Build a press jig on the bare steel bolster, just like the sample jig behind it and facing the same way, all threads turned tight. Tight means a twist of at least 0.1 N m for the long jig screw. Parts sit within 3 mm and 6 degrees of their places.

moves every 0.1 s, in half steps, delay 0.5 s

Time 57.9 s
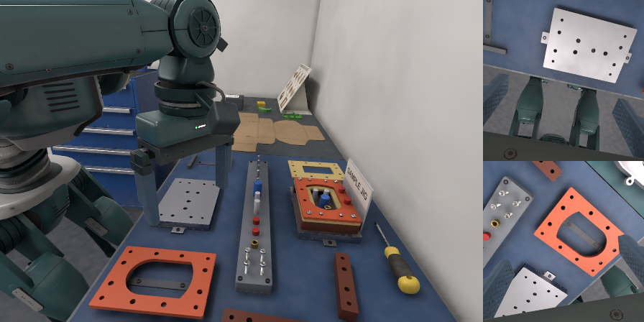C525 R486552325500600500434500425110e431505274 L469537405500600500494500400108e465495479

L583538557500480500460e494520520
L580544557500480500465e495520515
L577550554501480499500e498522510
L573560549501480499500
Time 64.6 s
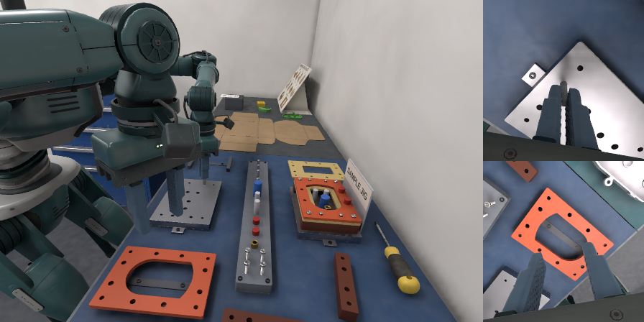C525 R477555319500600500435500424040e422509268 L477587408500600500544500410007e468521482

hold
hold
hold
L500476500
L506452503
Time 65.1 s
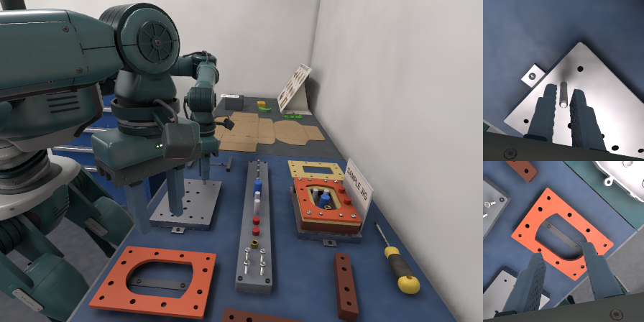C525 R477555319500600500435500424040e422509268 L477588408500600500544500410017e468521482

L529444517
L557450532
L580466545
L592484551500500500506
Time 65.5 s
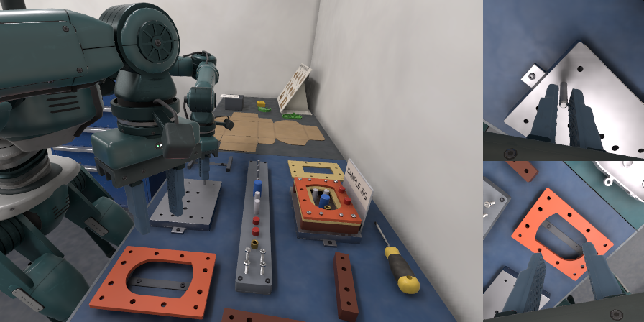C525 R477555319500600500435500424040e422509268 L477588408500600500544500410013e468521482

L596496553
L597502554
L589508551
L578514545
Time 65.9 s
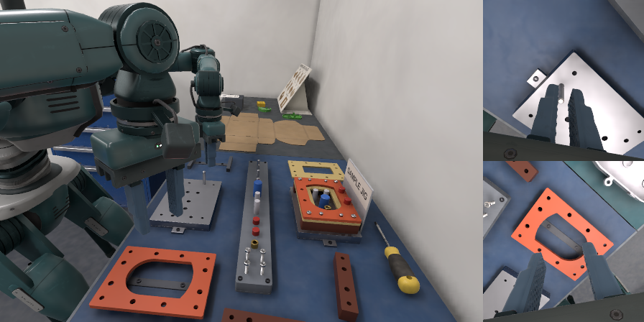C525 R477555319500600500435500424040e422509268 L483577411500600500544500410013e467516485

L556520530
L536522518
L517516509
Le501496499
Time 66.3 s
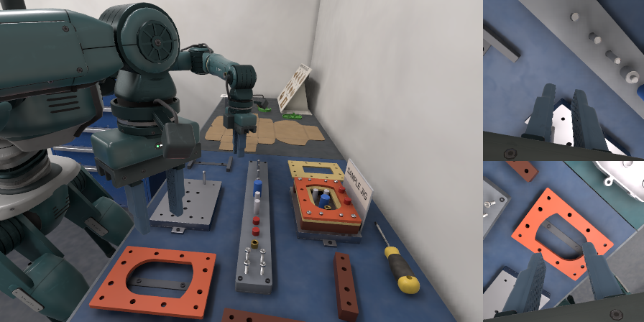C525 R477555319500600500435500424040e422509268 L504575423500600500544500410019e465516488

hold
hold
hold
hold
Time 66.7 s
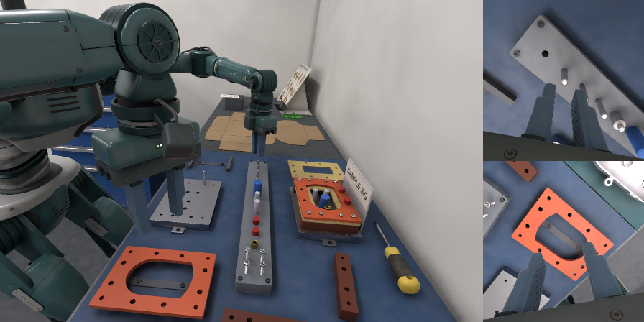C525 R477555319500600500435500424040e422509268 L516579430499600499544500410019e466519486

L500510500501500499500
L499522499
L499532499
L501532499
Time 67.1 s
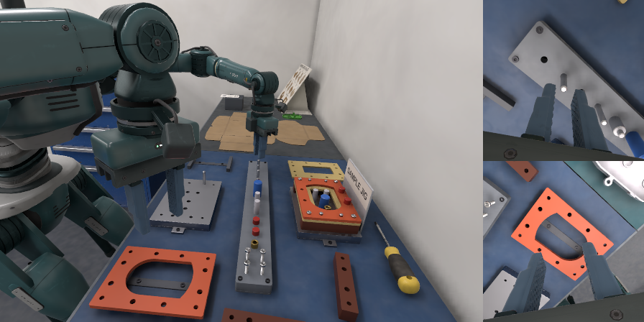C525 R477555319500600500435500424040e422508268 L517579430500600499544500410019e466518486

L500522500
L500512500
L500504500
hold
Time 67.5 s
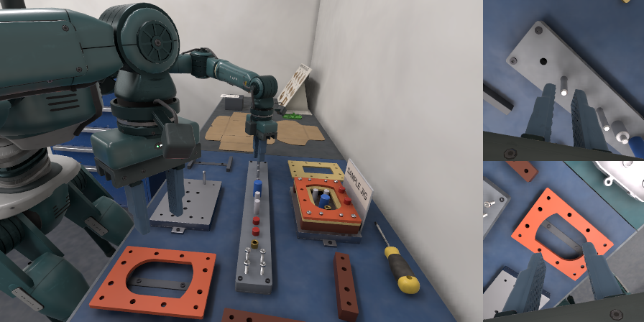C525 R477555319500600500435500424040e422508268 L517583430500600500544500410019e466519486

L500500500500500500481
hold
hold
hold
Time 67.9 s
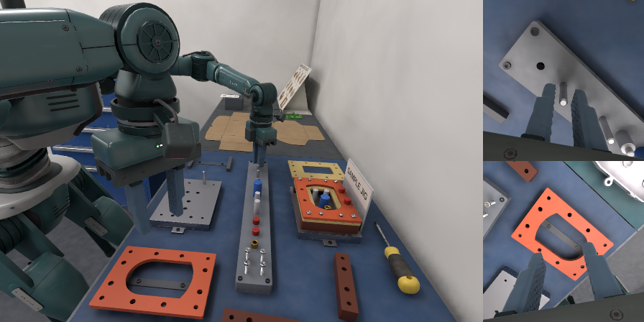C525 R477555319500600500435500424040e422508268 L517587430500600500544500410019e467522485

hold
hold
L500478500
L496454498
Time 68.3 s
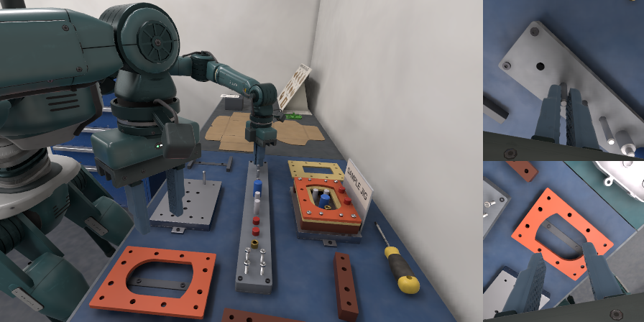C525 R477555319500600500435500424040e422508268 L517587430500600500544500410007e467522485

L472446488
L444452475
L422468466
L408486460
L401498458
